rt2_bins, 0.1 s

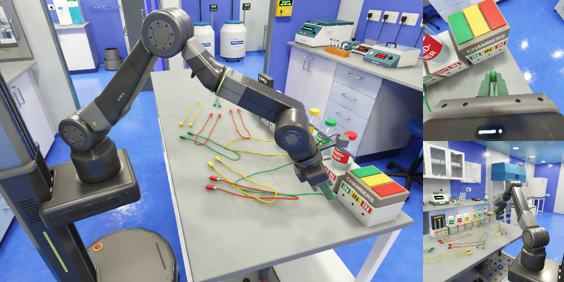R 613 -512 78, 47 -29 -83, -52 -85 0, 13. Base. Camera 125 -812 547, 37 77 -53, 90 -44 -2

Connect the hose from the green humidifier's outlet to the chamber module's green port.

0 133 131 125 129 128 146 255 128 128 128
